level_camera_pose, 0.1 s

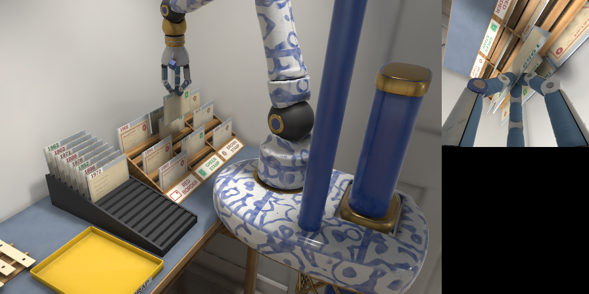R -127 408 1127, 1 100 3, -87 0 49, 0, tips 0 -9 147, 6 4 146, -6 5 146. Base. Camera 704, 2 47 88, 100 -3 0
R468602532501600503413500549000t500500500i500500500m500500500 B500500500

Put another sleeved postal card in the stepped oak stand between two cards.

R473610540502600504413500549001t500509495i491493494m509493494
